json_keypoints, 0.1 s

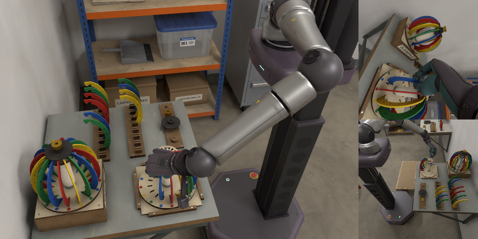R 514 270 171, -12 -48 -87, 94 -34 6, 0, tips 15 38 124, 24 52 125, 6 53 125, -10 38 59, -21 39 54. Base. Camera 593 923 991, -15 -72 -67, -98 19 1
{"arm": {"points": [528.1, 327.7, 275.0, 504.3, 273.1, 170.3, 523.0, 266.2, 171.6], "thumb": [15.1, 37.8, 123.6], "index": [23.9, 52.2, 125.2], "middle": [6.3, 52.6, 124.7], "ring": [-9.8, 37.9, 59.3], "little": [-21.1, 39.1, 54.0]}, "base": [0.0, 0.0, 0.000]}

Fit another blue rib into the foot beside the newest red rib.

{"arm": {"points": [528.1, 326.3, 265.8, 504.0, 271.9, 161.1, 522.7, 264.9, 162.3], "thumb": [16.1, 47.8, 120.4], "index": [22.1, 47.2, 122.9], "middle": [5.9, 47.8, 122.4], "ring": [-9.9, 37.8, 58.8], "little": [-20.1, 39.3, 54.8]}}
